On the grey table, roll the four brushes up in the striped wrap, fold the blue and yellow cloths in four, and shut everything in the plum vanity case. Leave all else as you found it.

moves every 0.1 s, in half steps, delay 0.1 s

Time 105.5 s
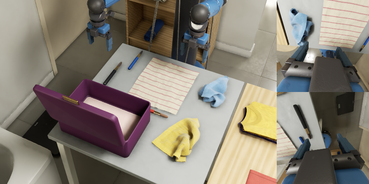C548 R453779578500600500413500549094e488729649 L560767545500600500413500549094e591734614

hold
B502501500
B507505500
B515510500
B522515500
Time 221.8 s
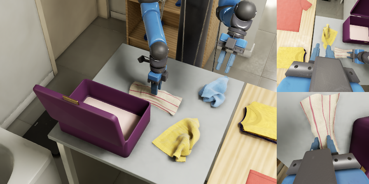C548 R519796520498600497456496410028e510725600 L577733487468577445413500550024e599734584

R500500500
R500498500500500500497
hold
R500500500500500500497
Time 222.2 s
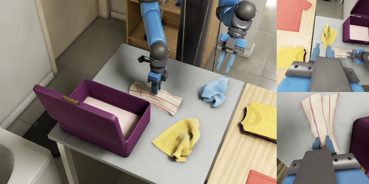C548 R519796520498600497456496410022e510725600 L577733487468577445413500550024e599734584

hold
R500500500500500500497
hold
R500500500500500500497
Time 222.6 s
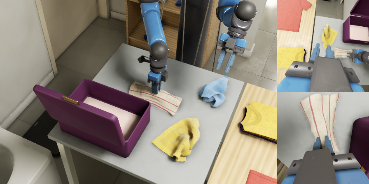C548 R519796520498600497456496410016e510725600 L577733487468577445413500550024e599734584

hold
R500498500500500500497
hold
R501500502500500500497
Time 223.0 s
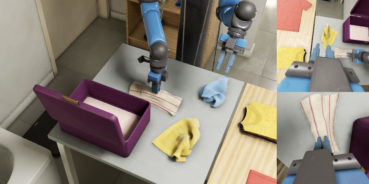C548 R519796520498600497456496410010e510725600 L577733487468577445413500550024e599734584

hold
R500500500500500500540
R500498500500500500540
R500498500500500500540
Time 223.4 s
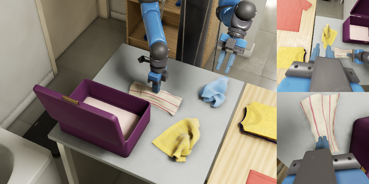C548 R519796520498600497456496410004e510725600 L577733487468577445413500550024e599734584

R500500500500500500540
R498500501500500500540
R498500501500500500540
R500500500500500500531
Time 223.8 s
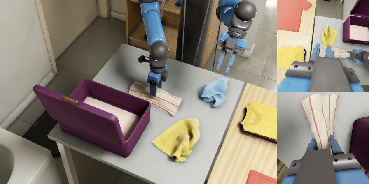C548 R519796520498600497456496410055e510725600 L577733487468577445413500550024e599734584

hold
hold
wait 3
R501500502
R503502505502500499500
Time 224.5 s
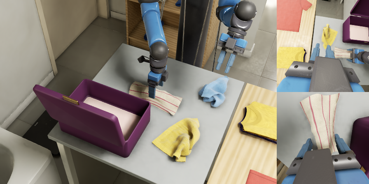C548 R519796520498600497456496410078e510725600 L577733487468577445413500550024e599734584

R502508508505500497500
R501516506
R502524503502500499500
R501528502502500499500
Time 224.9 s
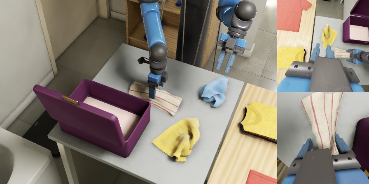C548 R519799522499600499456499410078e510725600 L577733487468577445413500550024e599734584

R500528500
R500526500
R501522502
R501514502
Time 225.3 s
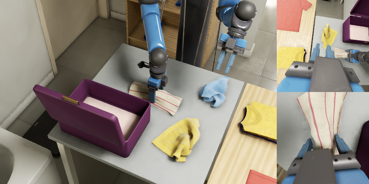C548 R519805522500600500456500410078e510724598 L577733487468577445413500550024e599734584

R500508500
hold
hold
R500500500
R500500500500500500460
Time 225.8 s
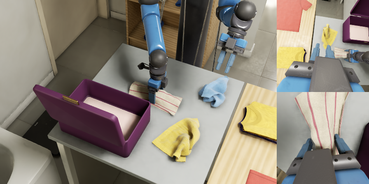C548 R519807522500600500456500410078e510723597 L577733487468577445413500550024e599734584

R500500500500500500460
R500500500500500500460
hold
R500498500500500500460
R500498500500500500460
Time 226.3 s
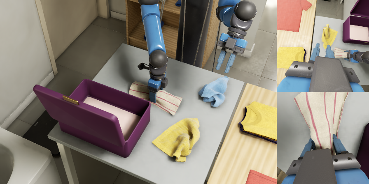C548 R519807522500600500456500410056e510723597 L577733487468577445413500550024e599734584

R498498497498500501490
R490498474494502501490
R484498459494502501490
R481498453494500501500
